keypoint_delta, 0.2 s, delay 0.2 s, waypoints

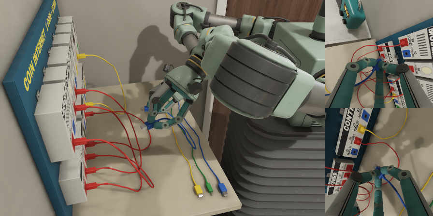R -40 533 758, -77 64 -5, 64 77 4, 8, tips 0 -5 144, 14 5 145, -15 7 146. L -21 392 500, -64 65 -41, -55 -76 -35, 9, tips 0 6 144, 14 -6 146, -14 -6 145. Base. Camera 1504, 0 58 81, 100 0 0

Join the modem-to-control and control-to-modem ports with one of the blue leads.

R399507466506505481495493483t500506496i485495492m515493492 L428485484478502554471489540t500500500i479503489m521503489 B500500500
